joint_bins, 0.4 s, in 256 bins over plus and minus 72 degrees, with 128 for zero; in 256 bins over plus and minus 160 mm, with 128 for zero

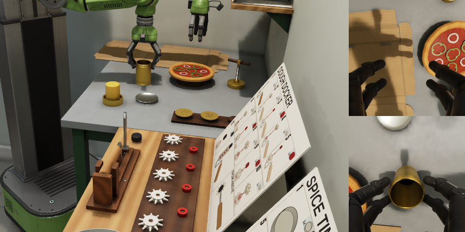R joints -50 4 55 39 138 121 -36, 393 170 79, 0 -1 -100, -72 -70 1, 54, tips 19 -34 146, 18 35 147, -18 35 147, -18 -35 147. L joints 36 -16 75 51 125 141 -151, 420 443 149, 0 0 -100, 49 -87 0, 71, tips 18 44 146, 18 -44 147, -18 -44 147, -18 43 147. Torso joints 786. Base. Camera 1425 -793 605, -59 66 -46, 72 69 6

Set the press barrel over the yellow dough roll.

128 128 127 128 129 127 129 48 128 149 120 128 97 114 128 98 114 128 159 114 128 128 128 128 128 128 128 145 128 128 128 128 128 128 128 128 128 128 128 128 128 128 128 128
